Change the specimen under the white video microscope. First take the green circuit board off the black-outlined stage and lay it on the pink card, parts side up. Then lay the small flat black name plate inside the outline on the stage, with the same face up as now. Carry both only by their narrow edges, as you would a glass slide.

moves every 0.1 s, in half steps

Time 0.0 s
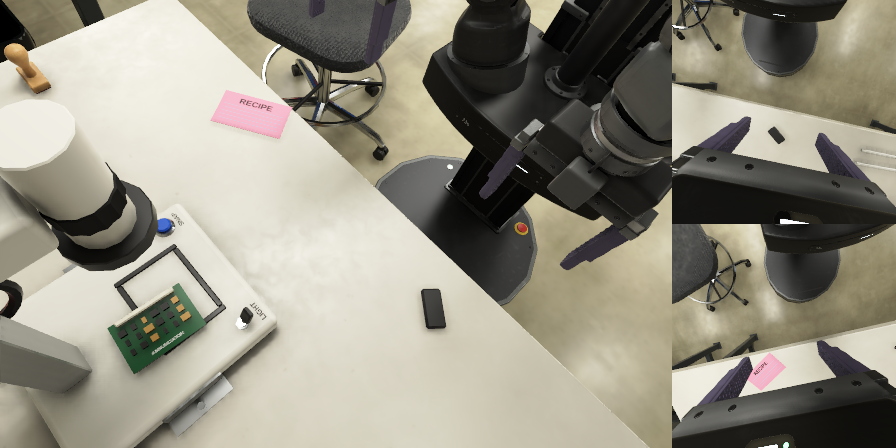C563 R515604387500600500567500426110e581526439 L569604311500600500567500426110e648530338

R502498502500500500482 L502498502
R496500491496500503500
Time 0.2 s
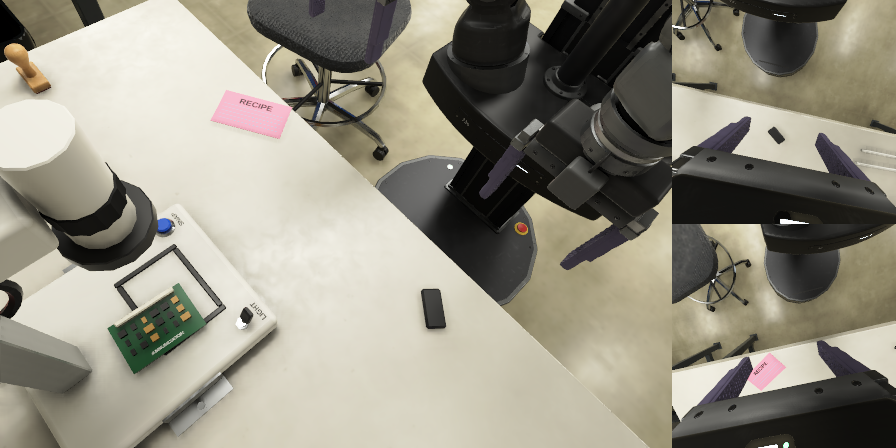C563 R515604387500600500567500426110e581526439 L569604311500600500567500426110e648530338

R487502472493500507500
R476506447490502512500
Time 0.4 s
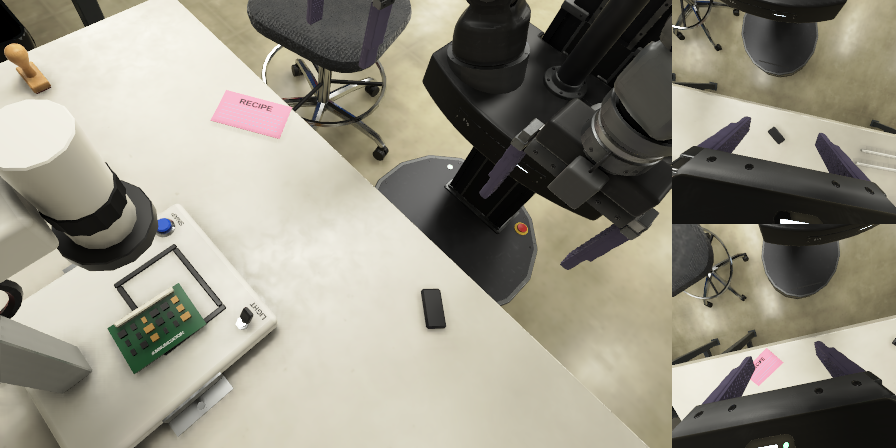C563 R513604382496600497567500426098e579527439 L569604311500600500567500426110e648530338

R465510423483502519500e475502495
R458510406480502522500e479502484
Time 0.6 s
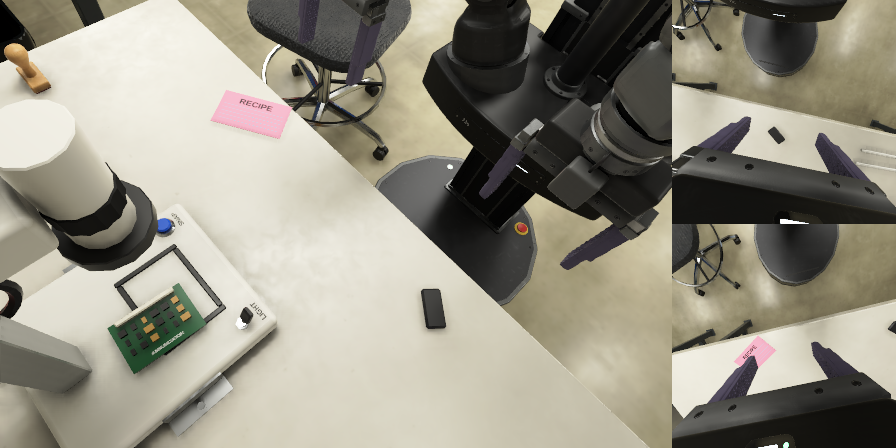C563 R509606373489599491566500425092e576527439 L569604311500600500567500426110e648530338

R455510401478502524500e488502466
R453510399478502526500
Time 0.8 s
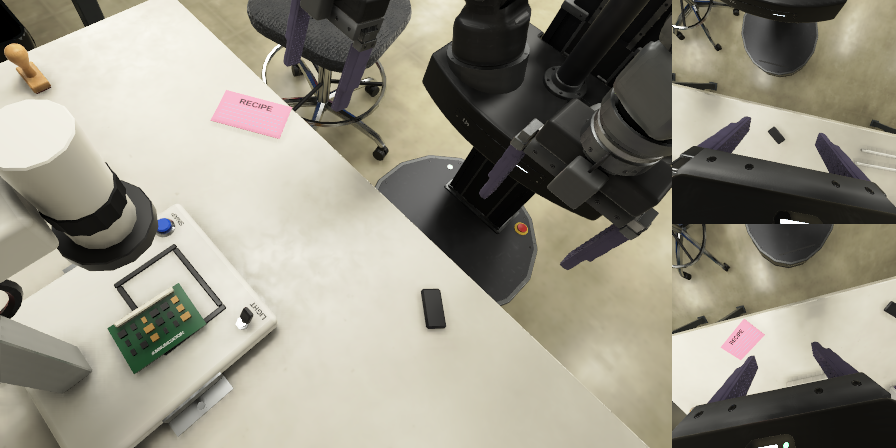C563 R505607365483597485566500425092e574527435 L569604311500600500567500426110e648530338

R452510397476502527500
R452510397476502527500
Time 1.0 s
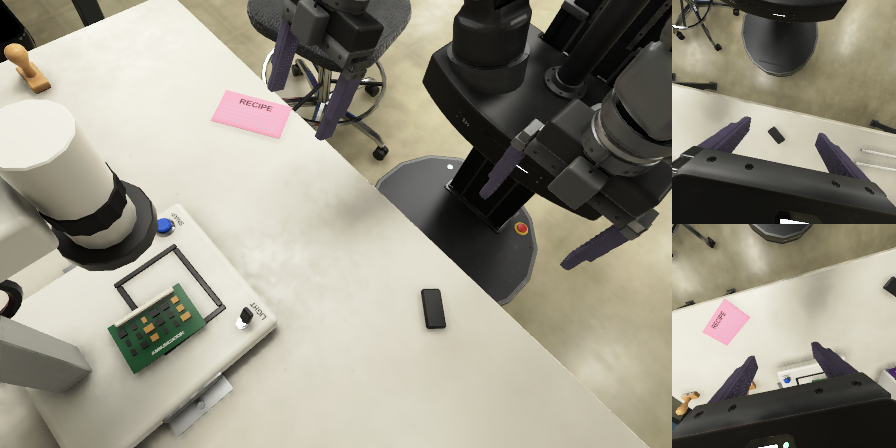C563 R499608353474594478565500424092e575527428 L569604311500600500567500426110e648530338

R455510399476502527500
R455510401476502525500
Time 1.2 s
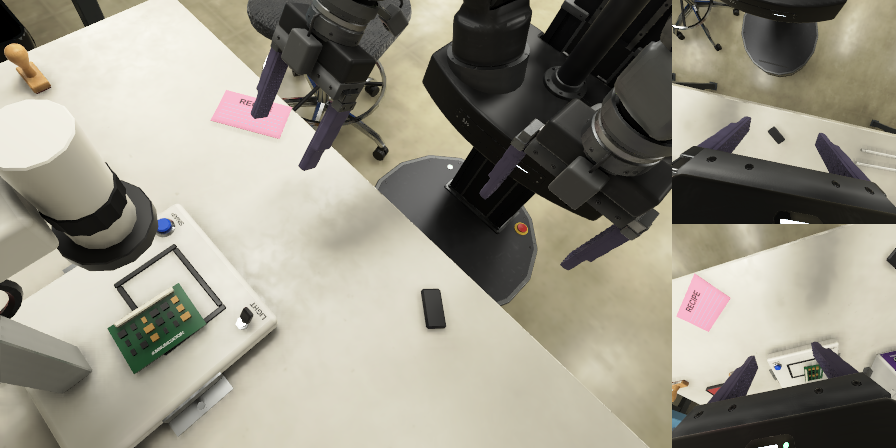C563 R493610339463588469564500423092e576529420 L569604311500600500567500426110e648530338

R453510401476502525500
R453510401478502526500
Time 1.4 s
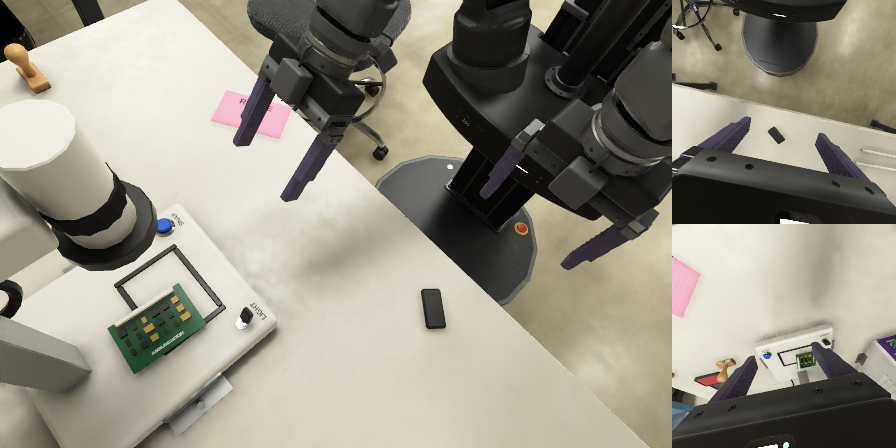C563 R488611328455581463563500423092e576531412 L569604311500600500567500426110e648530338

R455510401478502526500
R455514402478502524500
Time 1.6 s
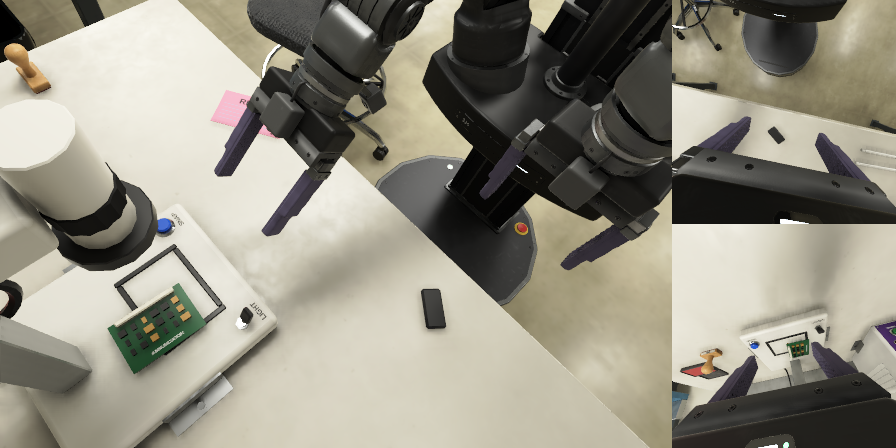C563 R483613317448574458563500422092e577534404 L569604311500600500567500426110e648530338

R450518408480500524500
R445524415485500519500
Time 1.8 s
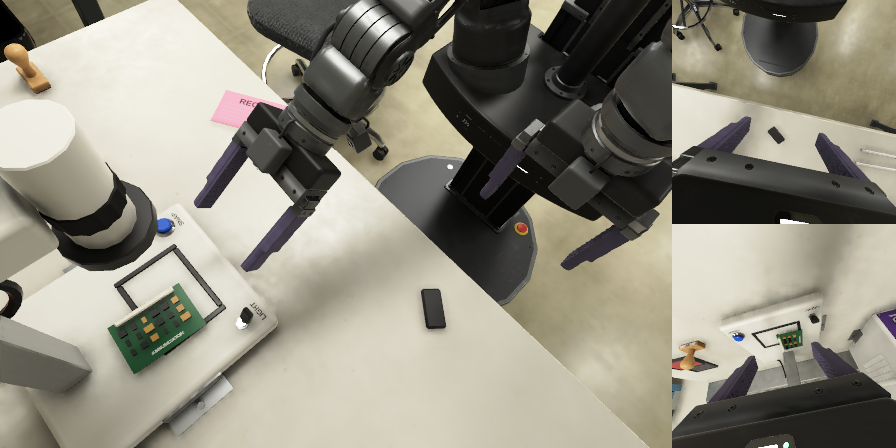C563 R477615307442567454562500422092e575539395 L569604310500600500567500426110e649530338

R441534422488500514500
R448536438492500510500
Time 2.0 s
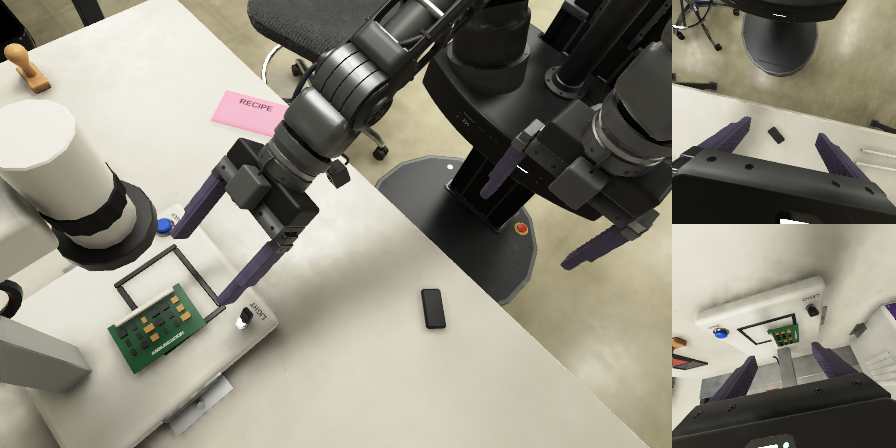C563 R471620299439563452562500422092e571545387 L569604310500600500567500426110e649530338

R459532465e481550451
R467526478498500502500e502554447
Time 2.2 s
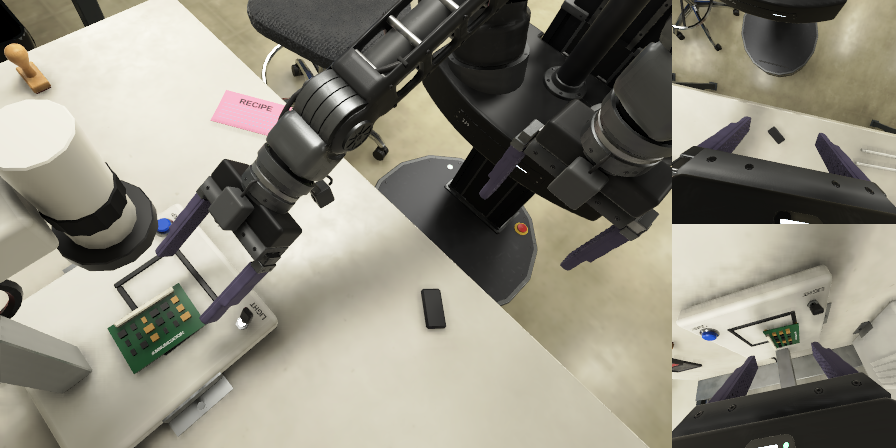C563 R466623295438562452562500421092e569551382 L569604311500600500567500426110e649530338

R470526479e509566441
R472526479e512574443
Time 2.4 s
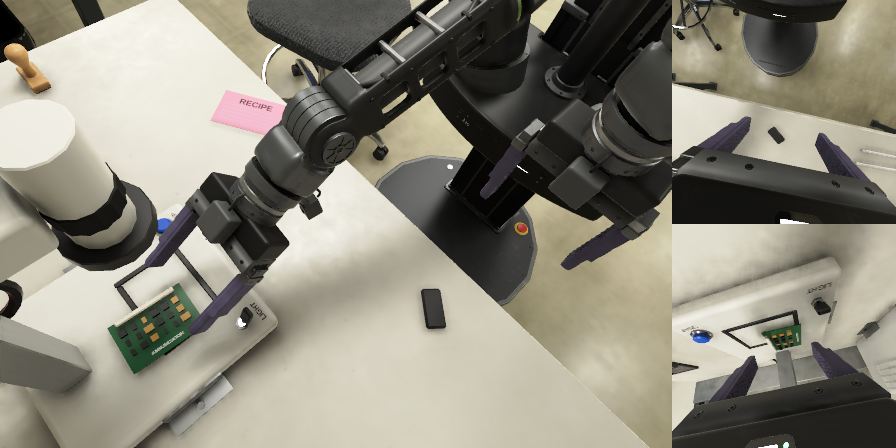C563 R464625293438562452562500421092e570558375 L569604311500600500567500426110e649530338

R476524480e514580446
R485516484e514570457
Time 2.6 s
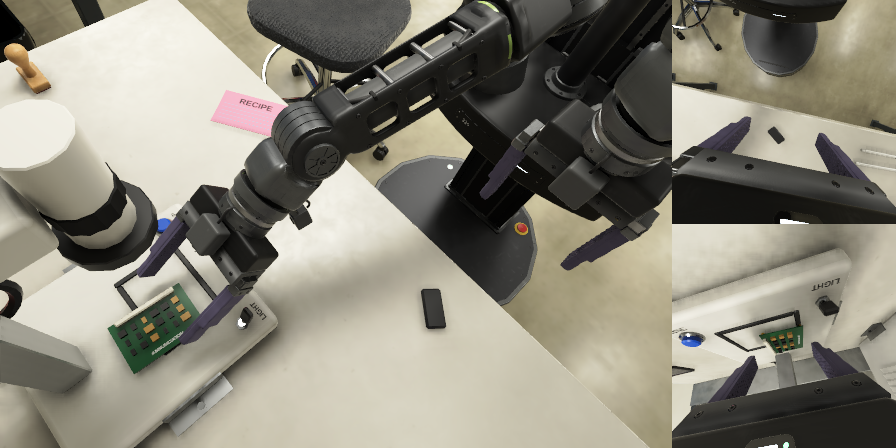C563 R460629291438562452562501421092e572567369 L569604310500600500567500426110e649530338

R494508491e510546476
R499502496e504524489
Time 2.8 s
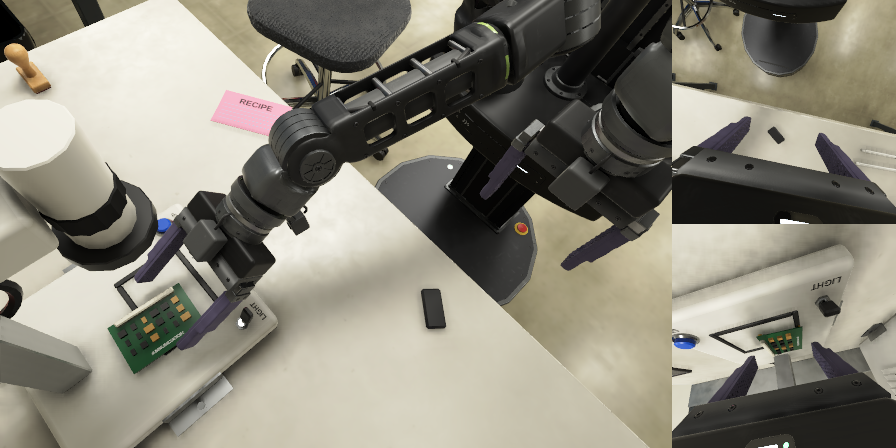C563 R460630290438562451562500422092e573572367 L569604310500600500567500426110e649530338

Re501510496
hold
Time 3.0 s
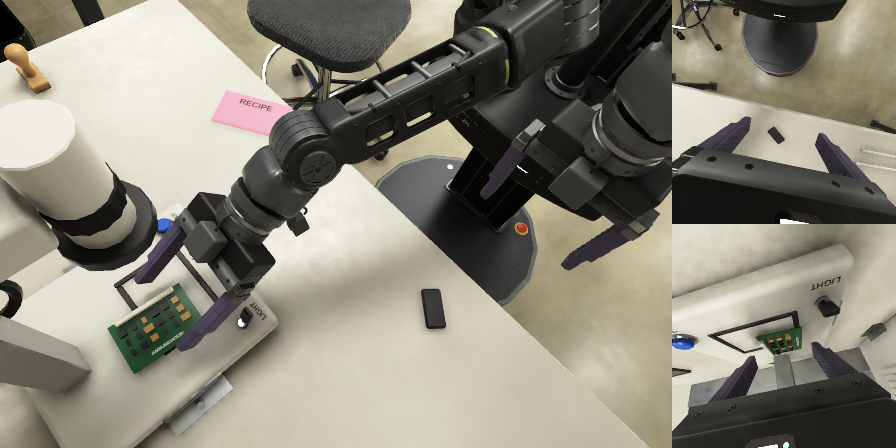C563 R460630289438562451562500422092e573573366 L569604310500600500567500426110e649530338

hold
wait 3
R501496506
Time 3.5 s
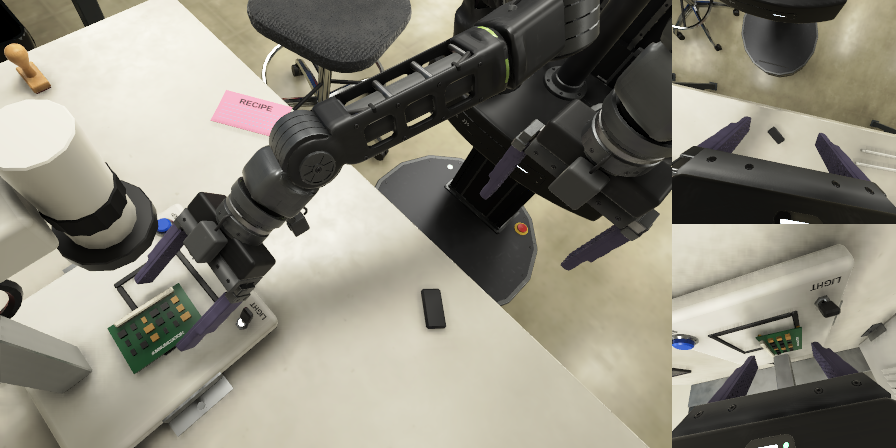C563 R460630289438562451562500422092e573573366 L569604310500600500567500426110e649530338

hold
hold
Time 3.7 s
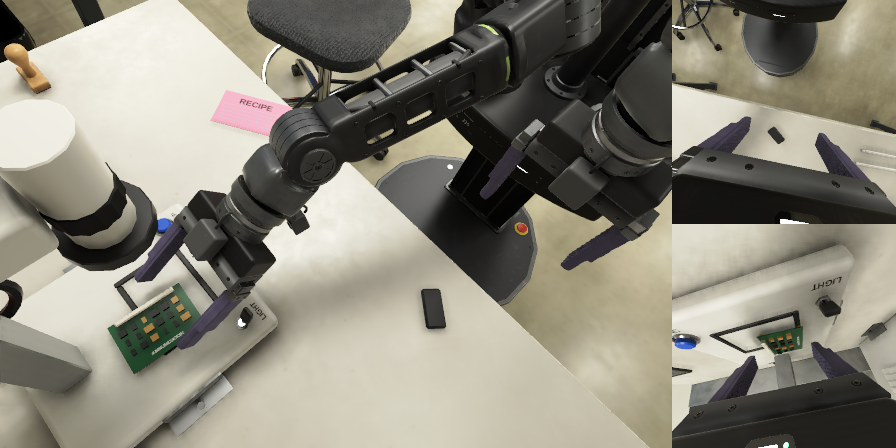C563 R460630290438562451562500421092e574572366 L569604311500600500567500426110e649530338

hold
R498510498495500505500
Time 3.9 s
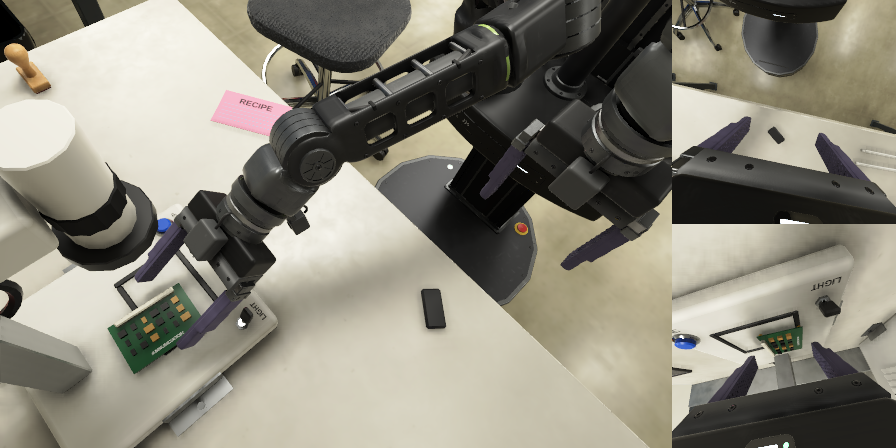C563 R460630290438562451562500421092e574573366 L569604310500600500567500426110e649530338

R495522497492500510500
R496522499492500510500e500506498
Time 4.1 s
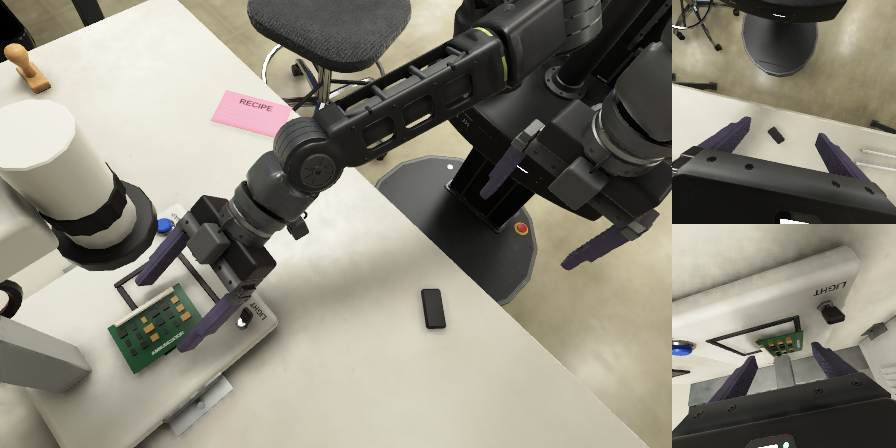C563 R459632289436558449562500421092e573572366 L569604310500600500567500426110e649530338

R498516500495500507500e503510495
R500508500e501508496
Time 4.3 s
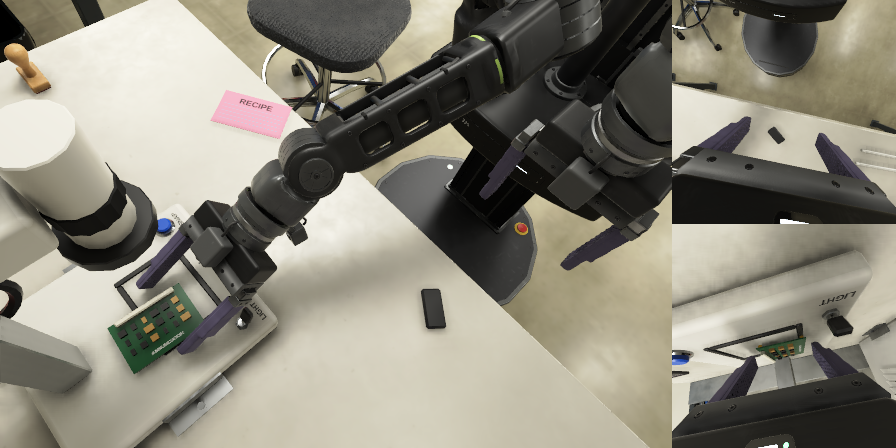C563 R459634289434555448562500421092e574573366 L569604310500600500567500426110e649530338

Re500504498
R500500502498500500500
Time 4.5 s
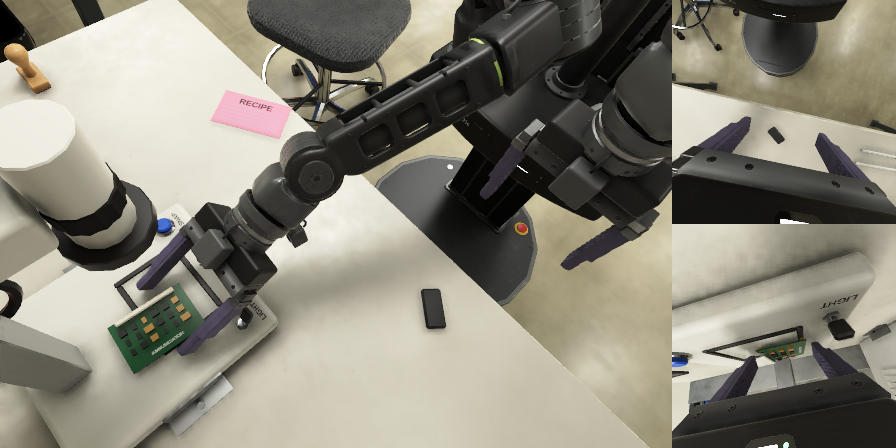C563 R459635289434555448562500421092e574573366 L569604310500600500567500426110e649530338

R500498502498500500470
hold
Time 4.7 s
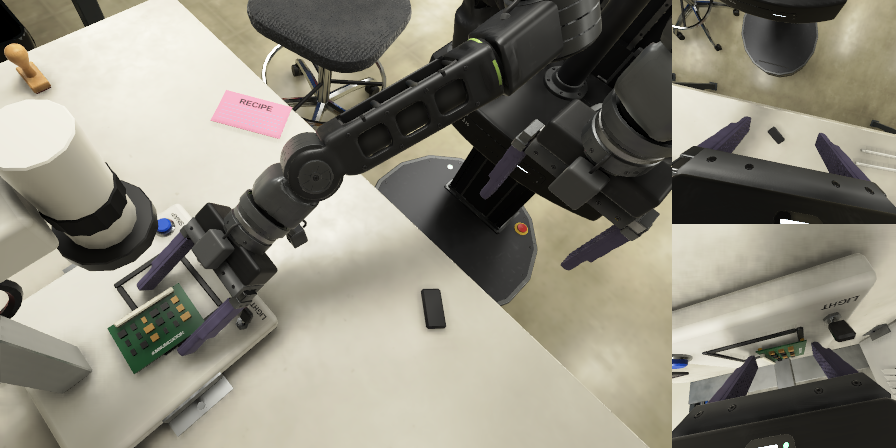C563 R459635289434554448562500421092e573573366 L569604310500600500567500426110e649530338

hold
hold
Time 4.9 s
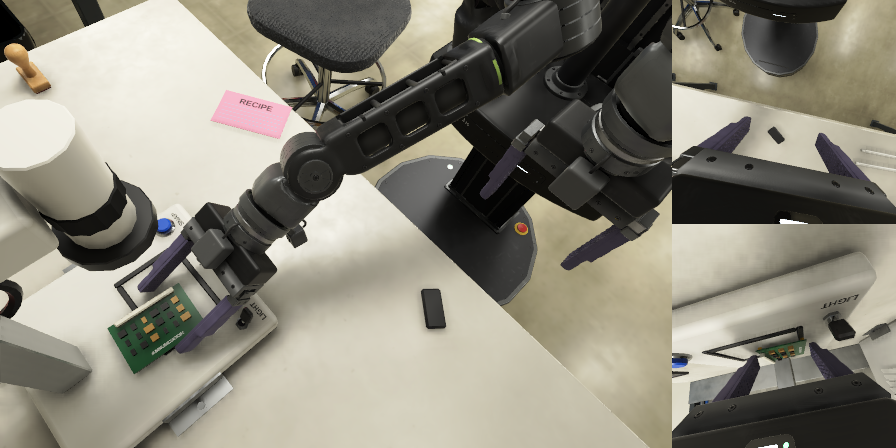C563 R459635289434554448562500421081e573573366 L569604310500600500567500426110e649530338

hold
hold
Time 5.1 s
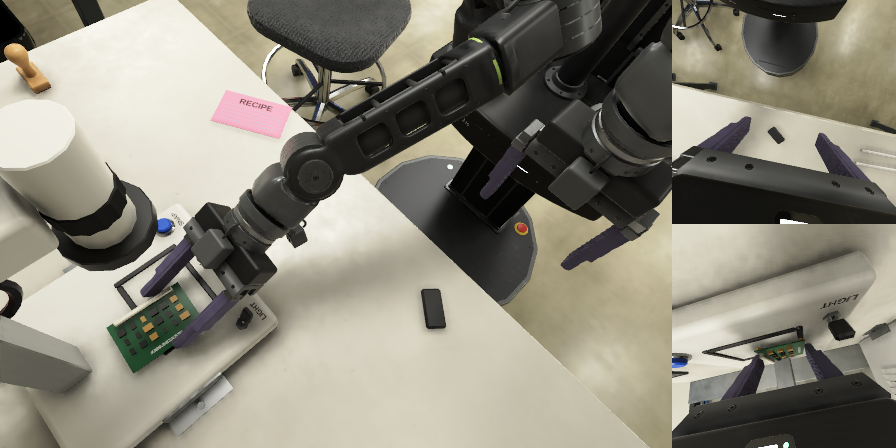C563 R459635289434554448562500421070e573573366 L569604310500600500567500426110e649530338

hold
hold
R503496504500500500492
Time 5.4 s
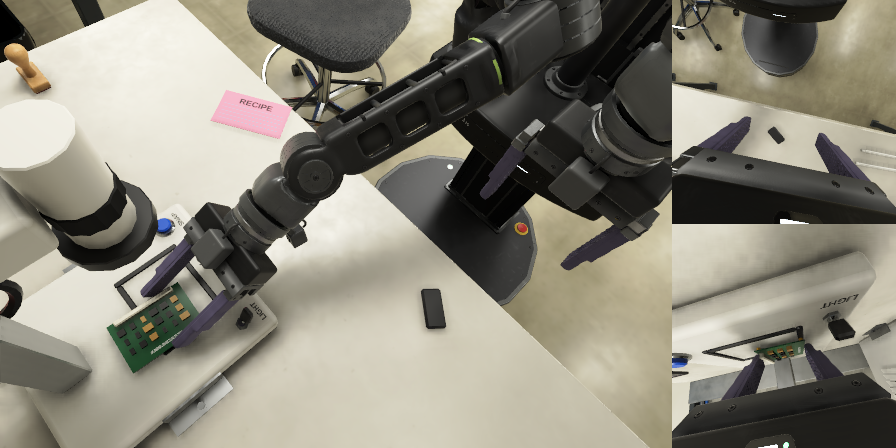C563 R459635289434554448562500421069e573573366 L569604310500600500567500426110e649530338

R505484507e501486506
R512468512e505468515
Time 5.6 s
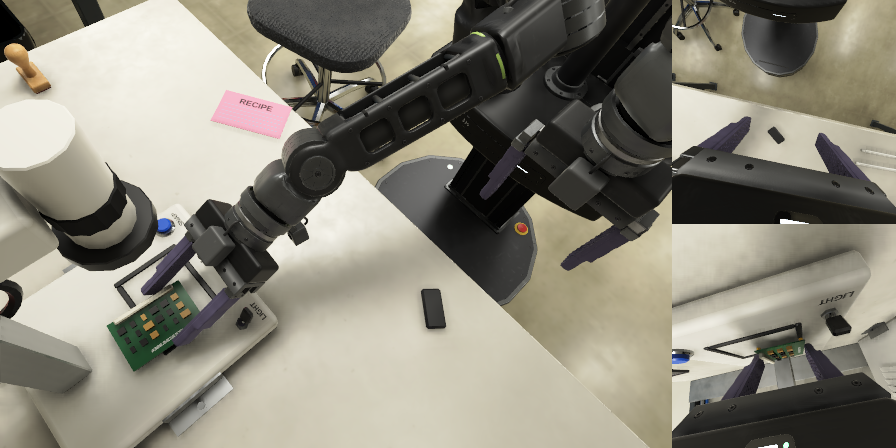C563 R460632289434554448562500421069e574572366 L569604310500600500567500426110e649530338

R529460525e522452522
R545460536e540444527
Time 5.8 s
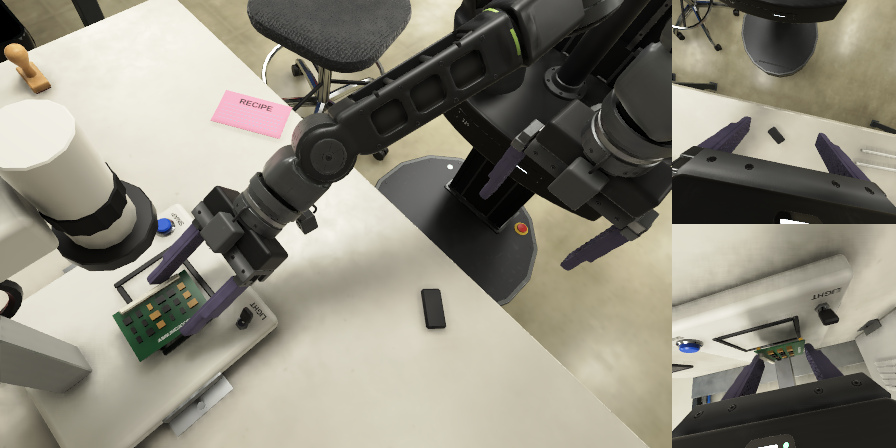C563 R462629291434554448562500422069e576566369 L569604310500600500567500426110e649530338

R545468536
R532480529 L500500502
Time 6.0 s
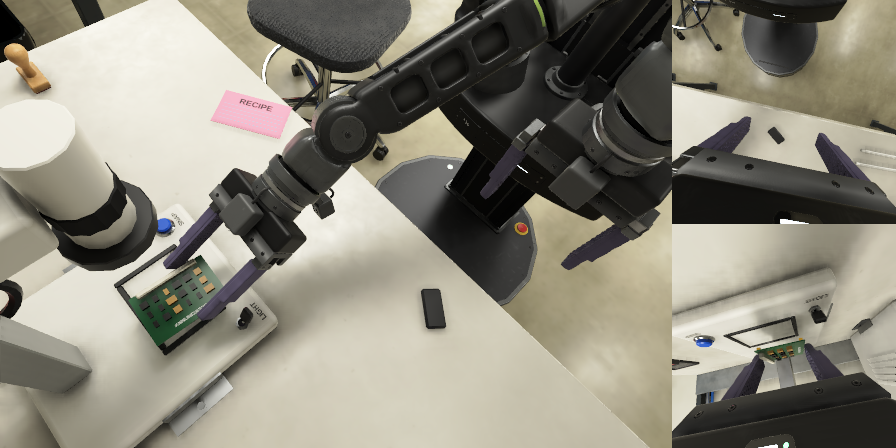C563 R468625296434554448562500422069e580560372 L569604311500600500567500426110e649530338

R515490516
hold
